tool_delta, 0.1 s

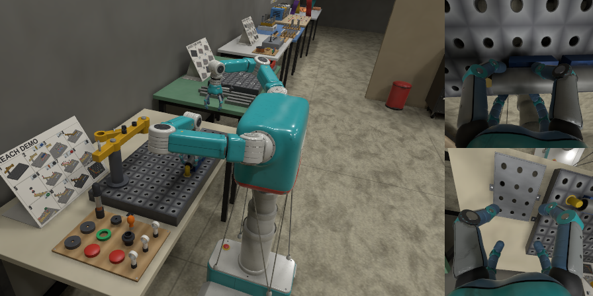R 3 688 1642, -1 100 0, -78 -1 -62, 80, tips 0 -47 123, 47 0 123, 0 47 123, -47 0 123. L -84 818 1269, 2 100 3, -44 -2 90, 55, tips 0 34 122, 35 0 122, 0 -34 123, -33 0 122. Base. Camera 868, 4 50 86, 100 -7 0

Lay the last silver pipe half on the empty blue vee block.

R500500500500500500499i501500500m500500500r500500500 L500499502500500500485t500475490i465503483m504533485r532503485 B500500500
